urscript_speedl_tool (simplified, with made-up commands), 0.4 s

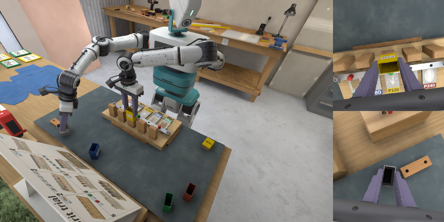R -457 601 535, -34 93 -15, -42 0 91, 27. L -132 525 587, 0 100 1, -85 0 53, 45. Base. Camera 1512, 5 65 76, 100 -8 0

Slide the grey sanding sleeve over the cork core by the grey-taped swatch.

right: speedl(in_tool([0.000, 0.000, 0.000, 0.00, 0.00, 0.00]), a=5)
right: rq_move(209)
left: speedl(in_tool([0.001, 0.000, 0.104, 0.00, 0.00, 0.00]), a=5)
left: rq_move(174)
set_base([0.000, 0.000, 0.000])
